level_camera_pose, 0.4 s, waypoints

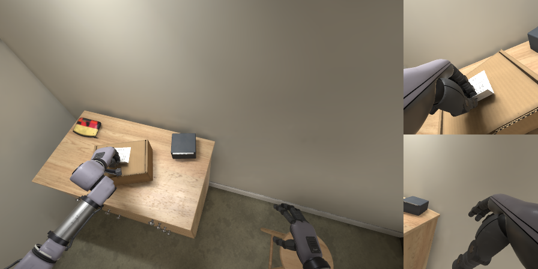R 247 692 84, -30 84 45, 15 -42 89, 88, tips 15 -4 125, 25 98 125, 5 99 126, -15 98 122, -38 93 108. L -363 772 334, -1 100 10, 16 10 -98, 0, tips 14 -42 124, 21 -53 125, 5 -55 125, -12 -43 56, -28 -40 51. Base. Camera 1765, 0 85 52, 100 0 0
R562673271470584545515458589088t500500500i500500500m500500500r500500500l500500500 L409693333499600510516510402000t500500500i500500500m500500500r500500500l500500500 B500500500

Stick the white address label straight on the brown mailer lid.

R562673271469584545514457589088l499503498 L409694334502599487514487402000t501491497i499507497m500503499r500501500l500501500
